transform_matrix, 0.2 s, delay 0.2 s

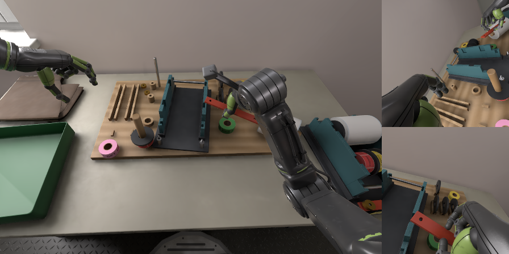R 478 -109 149, 14 22 -97, 92 -38 4, 9, tips 18 30 107, 18 63 108, 6 45 63, -10 43 56, -22 42 51. L 486 306 220, 6 -19 -98, -71 69 -17, 68, tips 15 -5 124, 24 -88 125, 6 -89 126, -10 -40 66, -22 -39 60. Base. Head 0 52. Camera 97 2 545, 62 0 -78, 0 -100 0
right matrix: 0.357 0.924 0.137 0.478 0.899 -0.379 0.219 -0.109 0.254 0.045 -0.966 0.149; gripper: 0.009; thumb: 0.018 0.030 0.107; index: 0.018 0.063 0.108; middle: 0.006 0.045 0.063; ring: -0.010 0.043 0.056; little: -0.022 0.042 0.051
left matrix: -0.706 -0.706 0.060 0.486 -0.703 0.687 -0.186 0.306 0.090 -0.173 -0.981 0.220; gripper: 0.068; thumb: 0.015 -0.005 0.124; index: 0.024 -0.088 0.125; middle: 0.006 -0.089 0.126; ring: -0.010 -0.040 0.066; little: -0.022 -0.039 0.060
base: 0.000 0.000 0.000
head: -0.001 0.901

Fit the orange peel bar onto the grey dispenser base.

right matrix: 0.164 0.984 0.076 0.435 0.952 -0.178 0.251 -0.024 0.260 0.032 -0.965 0.122; gripper: 0.000; thumb: 0.018 0.037 0.103; index: 0.019 0.055 0.104
left matrix: -0.706 -0.706 0.060 0.487 -0.703 0.687 -0.185 0.306 0.090 -0.173 -0.981 0.220; thumb: 0.015 -0.006 0.124; index: 0.024 -0.089 0.125; middle: 0.006 -0.089 0.125; little: -0.021 -0.039 0.060
